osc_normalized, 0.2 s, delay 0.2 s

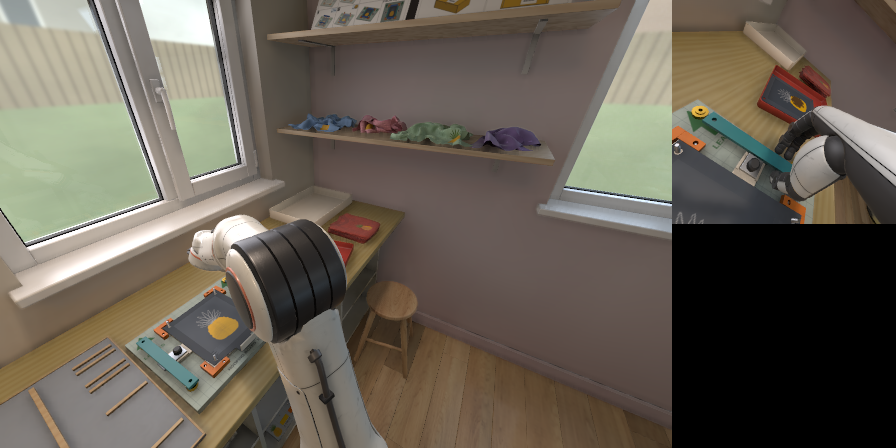R 628 -149 848, -1 0 -100, 31 -95 -1, 31, tips 21 41 177, 34 92 178, 9 93 178, -14 57 94, -31 55 85. Base. Camera 8 94 1452, 64 -59 -49, -68 -73 0

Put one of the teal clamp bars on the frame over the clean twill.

[0.000, 0.000, 0.000, 0.000, 0.000, 0.000, 0.71, 0.000, 0.024, 0.000, 0.000, -0.023, 0.000, 0.000, -0.036, 0.000, 0.000, 0.000, 0.000, 0.000, 0.000, 0.000, 0.000, 0.000, 0.000]
